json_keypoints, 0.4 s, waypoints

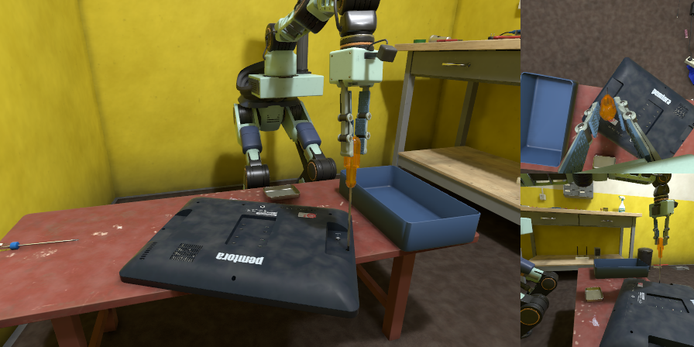R 776 -76 263, 15 -2 -99, 39 -92 8, 32. Camera 1342 -416 443, -91 22 -36, 24 97 -1
{"arm": {"points": [758.2, -74.4, 381.8, 766.2, -52.8, 261.3, 786.5, -100.2, 265.2]}}

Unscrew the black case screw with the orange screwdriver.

{"arm": {"points": [754.2, -71.2, 378.7, 766.0, -65.6, 259.0, 778.5, -81.0, 261.2]}}
